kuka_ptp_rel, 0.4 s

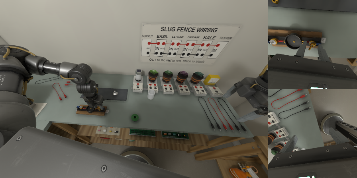R joints 138 49 -127 123 -75 25 -116, 428 -355 271, 0 0 -100, -100 -7 0, 110. L joints 97 54 -116 132 -72 -10 -14, 375 336 61, 0 0 -100, 0 -100 0, 40. Torso joints 770. Base. Camera 126 19 613, 64 16 -75, 24 -97 0

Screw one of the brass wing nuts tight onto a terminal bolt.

L: PTP_REL {A1 -0.29, A2 0.05, A3 0.36, A4 0.03, A5 -0.27, A6 -0.17, A7 51.05}
